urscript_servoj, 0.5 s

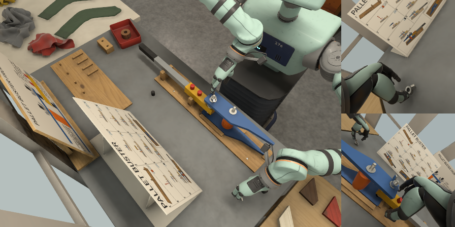R joints 146 48 -98 128 -120 94 -91, 424 -27 991, 1 0 -100, 99 -15 1, 35, tips 12 8 104, 13 75 105, 5 37 62. L joints 76 68 -49 94 92 -75 46, 643 250 894, 0 0 -100, -95 32 0, 18, tips 13 -18 104, 13 -61 105, 5 -37 63. Torso joints 142. Base. Camera 898 191 1669, -35 -35 -87, -69 73 -1
servoj([2.5474, 0.8457, -1.7041, 2.2296, -2.0963, 1.6414, -1.5925]) # right
rq_move(145) # right
set_thumb([0.012, 0.008, 0.104]) # right
set_index([0.013, 0.075, 0.105]) # right
set_middle([0.005, 0.037, 0.062]) # right
servoj([1.3313, 1.1939, -0.8470, 1.6338, 1.6130, -1.3145, 0.8003]) # left
rq_move(199) # left
set_thumb([0.013, -0.018, 0.104]) # left
set_index([0.013, -0.061, 0.105]) # left
set_middle([0.005, -0.037, 0.063]) # left
set_torso([0.142])
set_base([0.000, 0.000, 0.0000])

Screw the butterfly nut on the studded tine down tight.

servoj([2.4980, 0.7906, -1.6961, 2.1073, -2.1056, 1.5400, -1.7179]) # right
rq_move(154) # right
set_thumb([0.012, 0.009, 0.104]) # right
set_index([0.012, 0.069, 0.105]) # right
servoj([1.3333, 1.1888, -0.8488, 1.6277, 1.6119, -1.3160, 0.7989]) # left
set_thumb([0.013, -0.019, 0.104]) # left
set_base([0.000, 0.000, -0.0005])
